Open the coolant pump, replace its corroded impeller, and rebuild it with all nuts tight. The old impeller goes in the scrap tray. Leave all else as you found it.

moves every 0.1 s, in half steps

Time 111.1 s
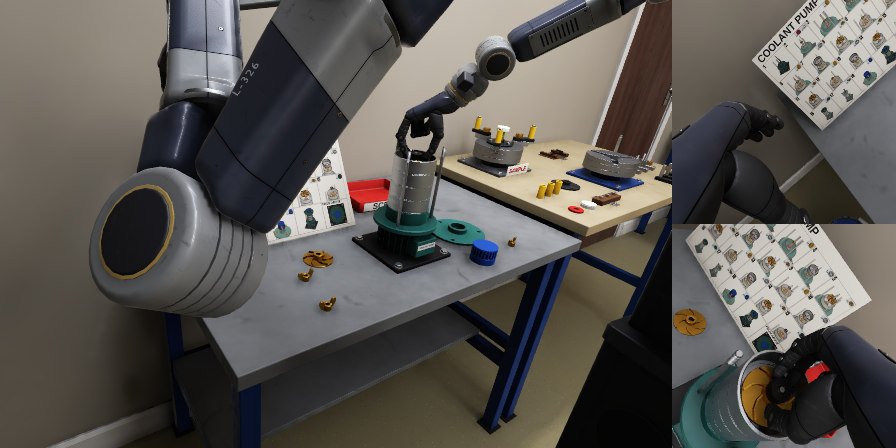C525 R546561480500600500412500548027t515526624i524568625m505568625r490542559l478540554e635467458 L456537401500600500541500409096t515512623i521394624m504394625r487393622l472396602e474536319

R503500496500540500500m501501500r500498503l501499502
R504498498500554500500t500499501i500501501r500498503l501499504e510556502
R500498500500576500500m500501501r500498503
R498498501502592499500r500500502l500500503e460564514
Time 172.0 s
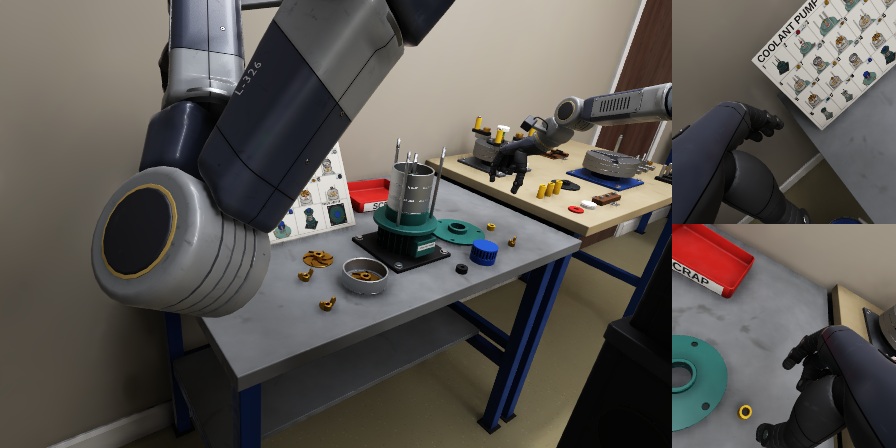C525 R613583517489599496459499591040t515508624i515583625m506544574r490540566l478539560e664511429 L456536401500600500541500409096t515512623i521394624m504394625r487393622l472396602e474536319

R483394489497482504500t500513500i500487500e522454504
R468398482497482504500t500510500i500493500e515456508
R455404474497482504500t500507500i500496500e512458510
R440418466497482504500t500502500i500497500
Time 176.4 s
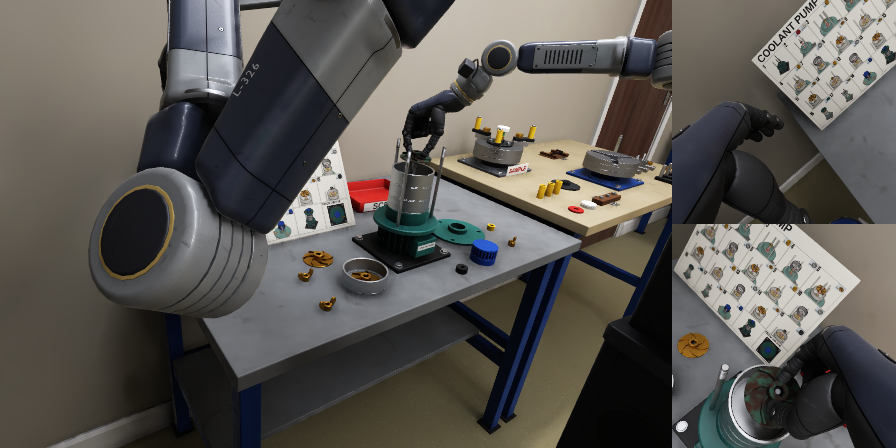C525 R546558481488598483417500556008t515531624i516564625m506545564r490541557l478541552e648501449 L456536401500600500541500409096t515512623i521394624m504394625r487393622l472396602e474536319

R502432499t501513496i501488496r500501499e503462510
R501428497t501514496i502486496l500500499e501458511
R499440498t502516495i503485495r500501499
R501462497r500501499
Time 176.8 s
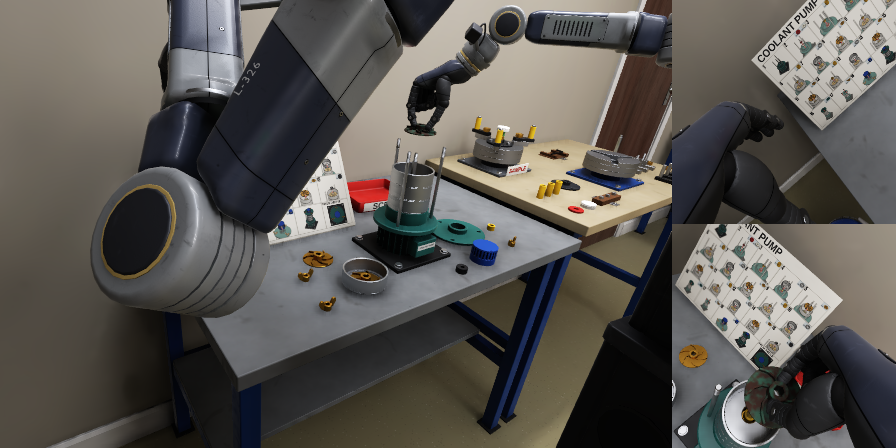C525 R546544481488598483417500556008t515531624i515563625m506545563r490542556l478542551e649493451 L456537401500600500541500409096t515512623i521394624m504394625r487393622l472396602e474536319

R501480497
Ri502484495
hold
R502500499
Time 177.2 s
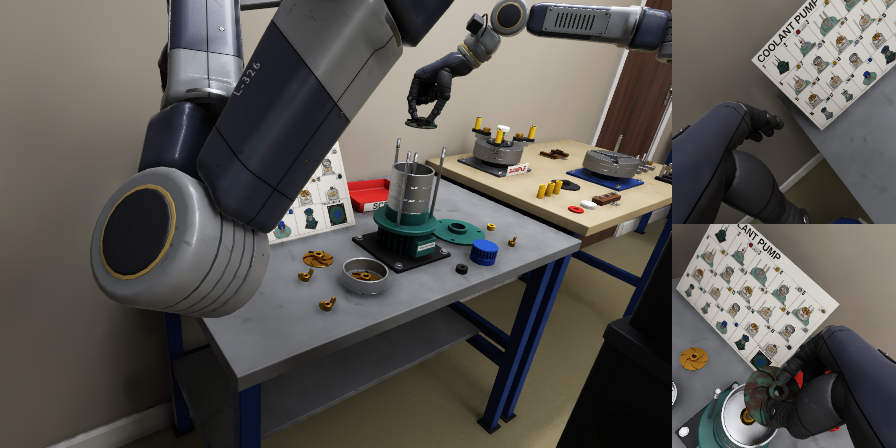C525 R546541481488598483417500556008t515531624i516563625m506545563r490543556l478541551e649492451 L456537401500600500541500409096t515512623i521394624m504394625r487393622l472396602e474536319

B500499501
B500495508
B499487520
B499477535
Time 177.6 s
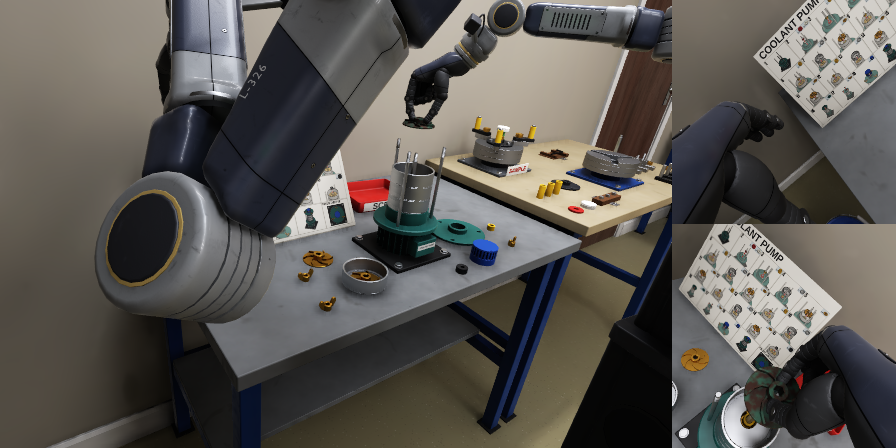C525 R544541481489598483416500554008t515531624i516563625m506545563r490543556l478541551e648492454 L456537399500600500544500410096t515512623i521394624m504394625r487393622l472396602e477536317

B499469548
B498462558
B498457565
B499454570
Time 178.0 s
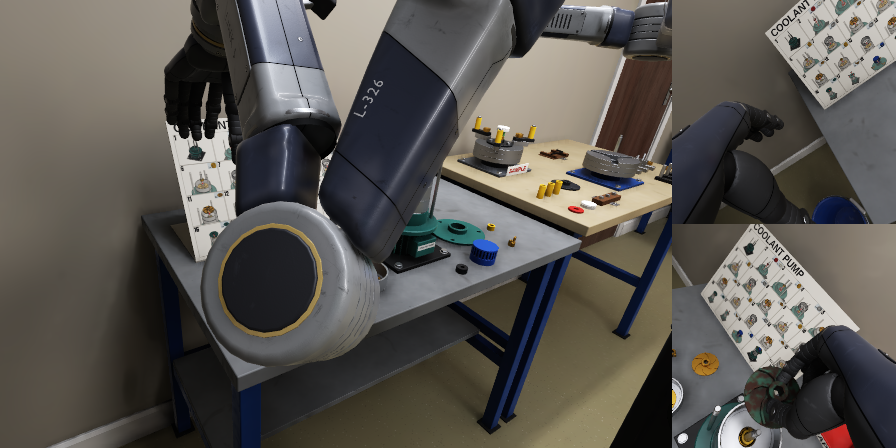C525 R537541481492598481408500539008t515531624i516563625m506545563r490543556l478541551e644492472 L465536385500600500558500419096t515512623i521394624m504394625r487393622l472396602e498536309

B499454571
B499456569
B499459564
B499464556
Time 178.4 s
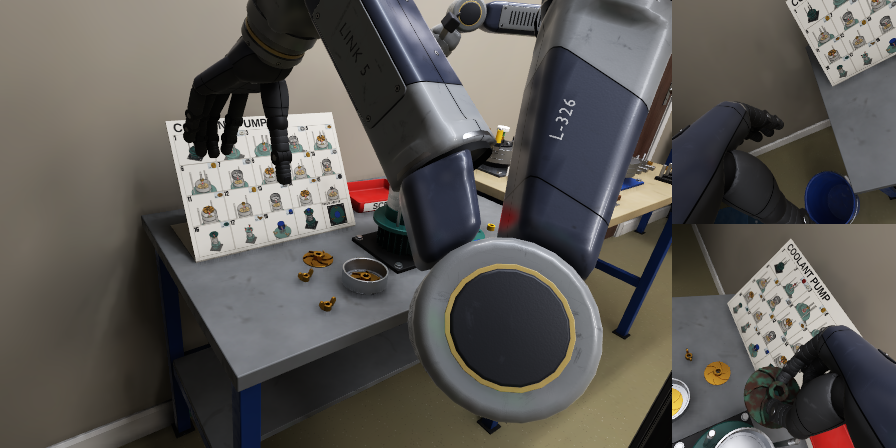C525 R528541480496598480402500519008t515531624i516563625m506545563r490543556l478541551e634492493 L477536371500600500574500433096t515512623i521394624m504394625r487393622l472396602e526536303

B499471545
B499479533
B499488518
hold
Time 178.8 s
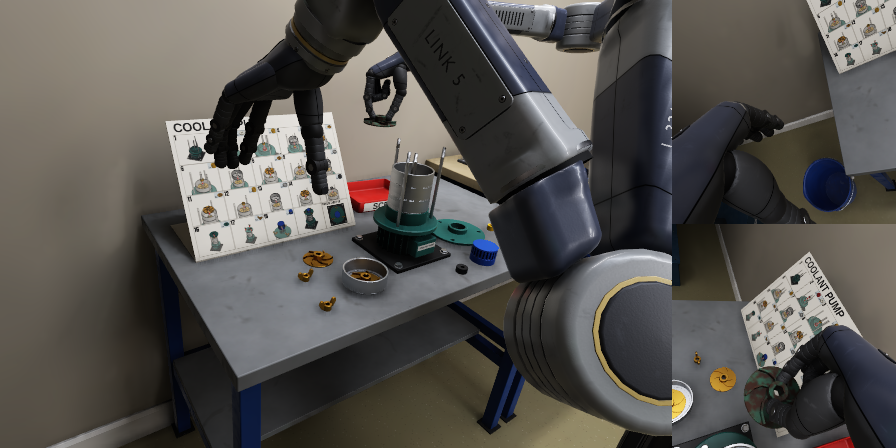C525 R524542479498598479400500508008t515531624i516563625m506545563r490543556l478541551e627492503 L484536365500600500581500441096t515512623i521394624m504394625r487393622l472396602e540536302

hold
hold
hold
hold
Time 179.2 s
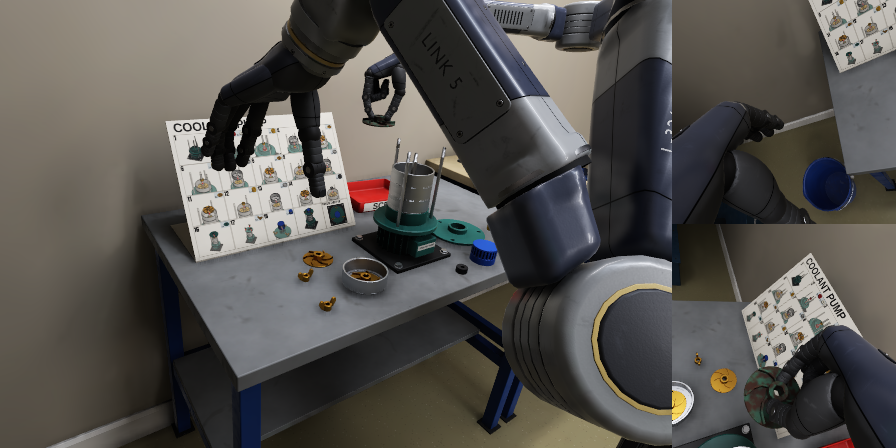C525 R523541478498598479400500508008t515531624i516563625m506545563r490543556l478541551e627492503 L484537364500600500581500441096t515512623i521394624m504394625r487393622l472396602e540536302

hold
R516496544500512500500
R528496585500526500500
R535500603500530500500e543498496
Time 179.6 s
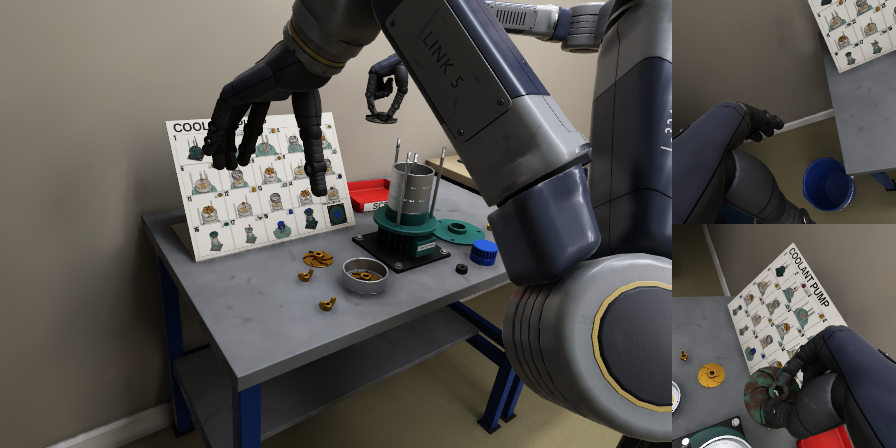C525 R525541485497598480401500515008t515531624i516563625m506545563r490543556l478541551e632493503 L484537365500600500581500441096t515512623i521394624m504394625r487393622l472396602e540536302

R536506605500530500500e538494496
R536508605500530500500e533500494
R534508602500530500500e524504494
R533508602500530500500e518504495
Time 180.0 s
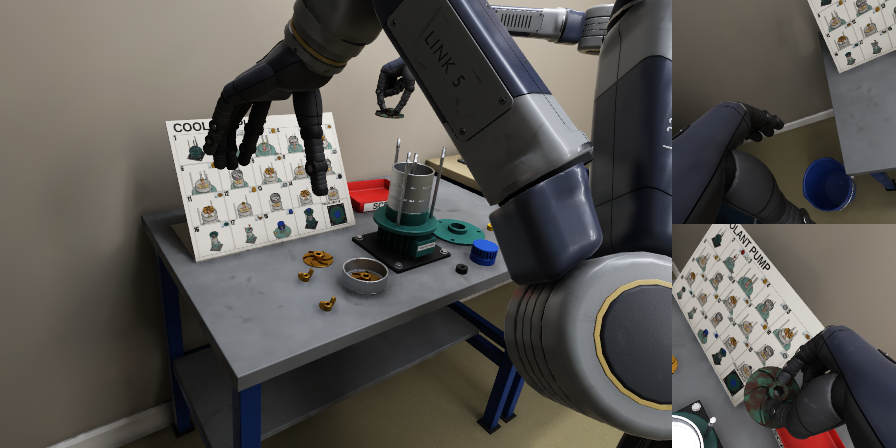C525 R533543511492598480408500540008t515531624i516563625m506545563r490543556l478541551e640493501 L484536365500600500581500441096t515512623i521394624m504394625r487393622l472396602e540536302

R533508602502530499500e514500497
R534512602503530501500e508502498
R532518598503528501500e499510498
R530536593500528500500e492518497
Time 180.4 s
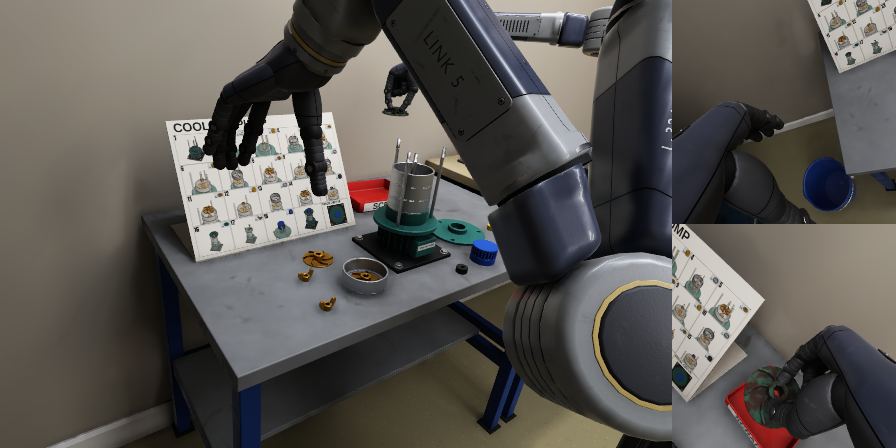C525 R540546534487598483419500559008t515531624i516563625m506545563r490543556l478541551e642494501 L484536365500600500581500441096t515512623i521394624m504394625r487393622l472396602e540536302

R527554583500530500500t503516496e487522497
R523574567502528499500e484532495
R518588552502526499500e478538493
R513600534502526499500e476540492
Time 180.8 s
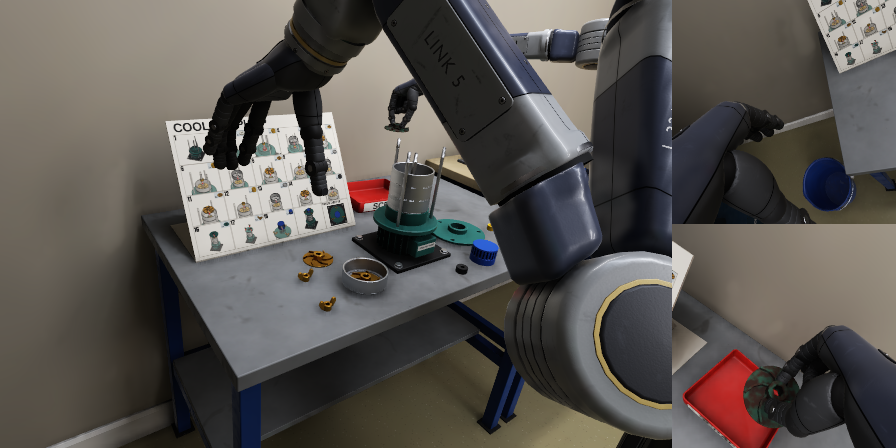C525 R545562550485598486434501575008t517531624i516563625m506545563r490543556l478541551e638501500 L484536365500600500581500441096t515512623i521394624m504394625r487393622l472396602e540536302

R508604520503526501500e473540491
R505606511503524501500
R502606504500524500500
R499608498500524500500
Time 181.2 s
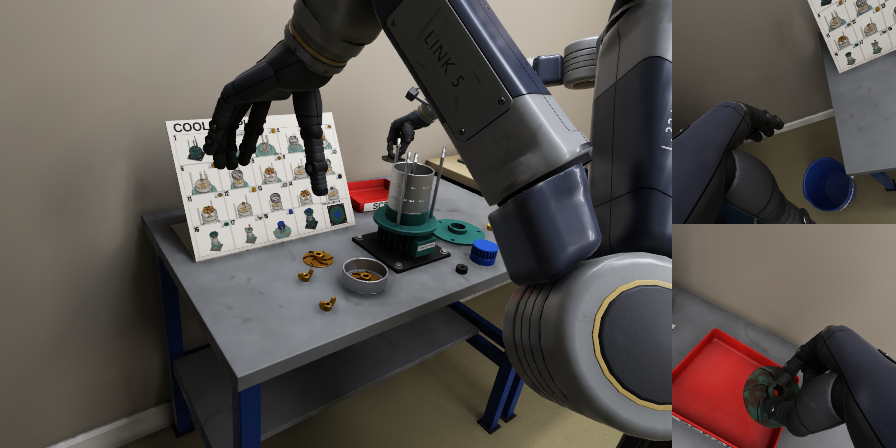C525 R546583554482598489447500585008t517532625i516563625m506545563r490543556l478541551e632511497 L484536365500600500581500441096t515512623i521394624m504394625r487393622l472396602e540536302

R500608496503524501500t500515495e449548479
R500608496503524501500e438544476
R497602495502522499500e428542470
R497572495500514500500
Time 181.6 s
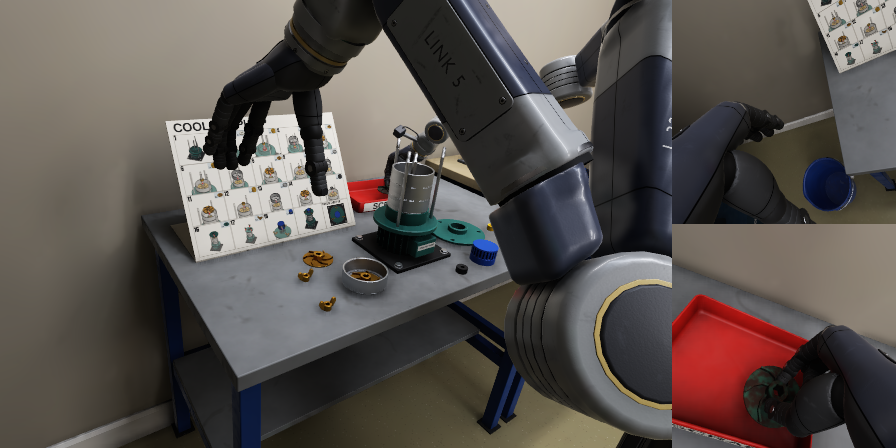C525 R546610554480598492465500594008t517531624i516563625m506545563r490543556l478541551e619521491 L484536365500600500581500441096t515512623i521394624m504394625r487393622l472396602e540536302

R500538496
R501514497
R501502497502500499500
hold
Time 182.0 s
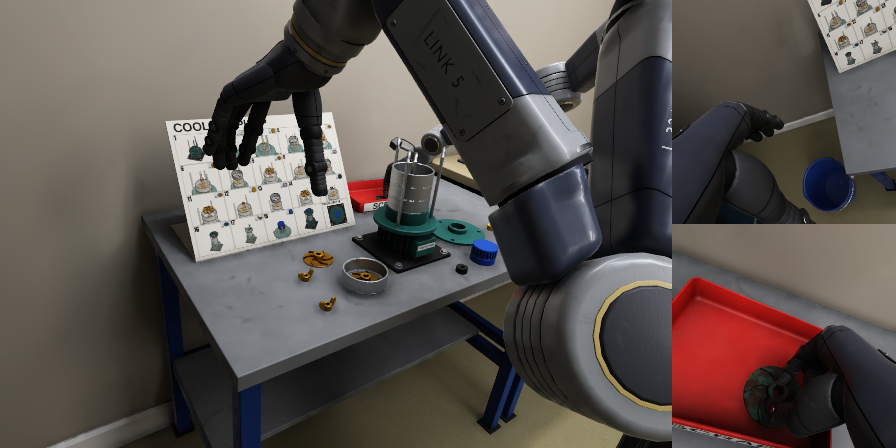C525 R546615554480598493467500594008t517531624i516563625m506545563r490543556l478541551e615523489 L484536365500600500581500441096t515512623i521394624m504394625r487393622l472396602e540536302

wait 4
Rt500512496i502488496
Rt500504499i501496499
Rt500499500i500501500
Rt500498500i500502500
Rt500497500i500503500
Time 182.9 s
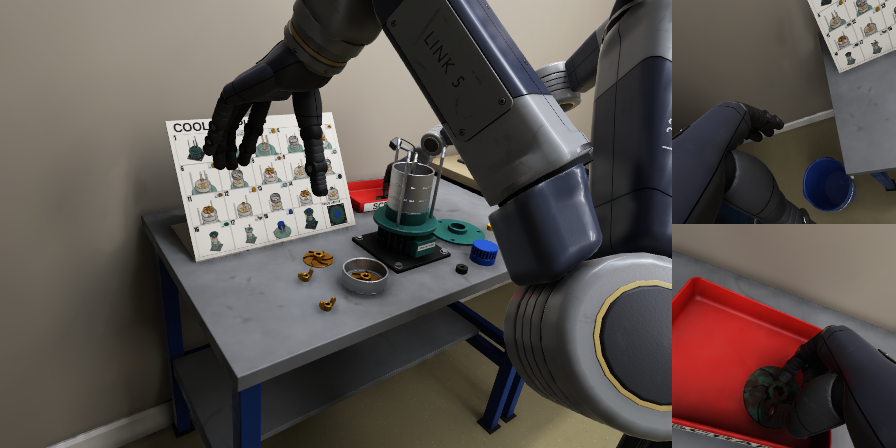C525 R546615554481598493467500594011t517529625i516565625m506545563r490543556l478541551e615523489 L484536365500600500581500441096t515512623i521394624m504394625r487393622l472396602e540536302

Rt500497500i500503500
Rt500497500i500503500
Ri500501500
Ri500499500
Ri500499500
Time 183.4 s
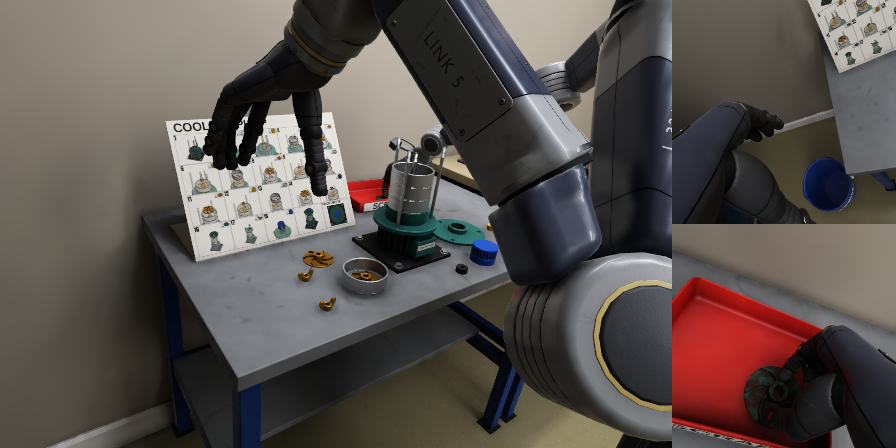C525 R546615554481598493467500594015t517526624i516567625m506545563r490543556l478541551e615523489 L484536365500600500581500441096t515512623i521394624m504394625r487393622l472396602e540536302

hold
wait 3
R503498496
R502498495
Rt500499500m500499503r500499502l500499501
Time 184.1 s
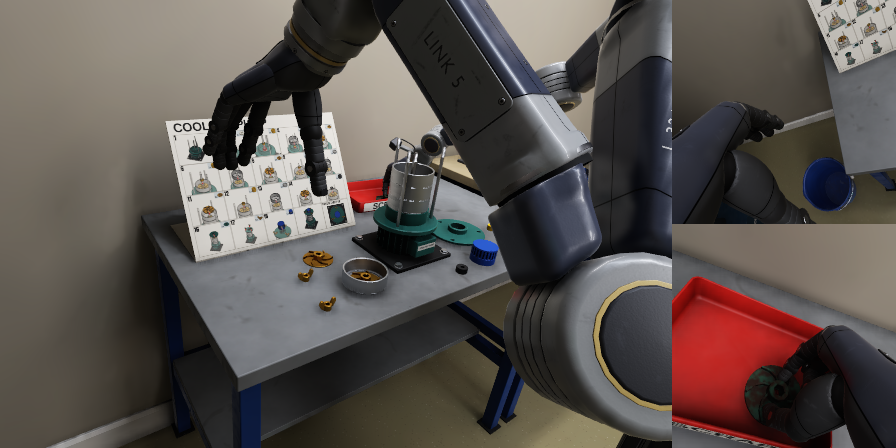C525 R546615553481598493467500594015t517526624i516567625m506545563r490543556l478541551e615523489 L484536365500600500581500441096t515512623i521394624m504394625r487393622l472396602e540536302

hold
Rl500500501
R501490497r500500501l501500501
R501454497i499501500r500500501l501500501
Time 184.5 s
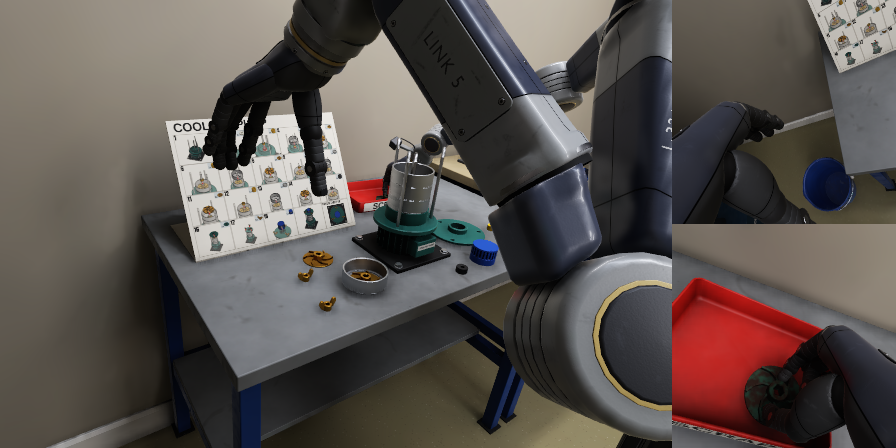C525 R546615553481598493467500594015t517525624i516567625m506544566r490542558l478541552e616523489 L484537365500600500581500441096t515512623i521394624m504394625r487393622l472396602e540536302

R502416499m500500501r500500501l500500501
R504398500500502500500t499500500m500500504r500500502l500500502e558460529
R504396498500504500500m500498504r500500503e547456525
R501396497500506500500m500498504r500500504l501498503e538458521
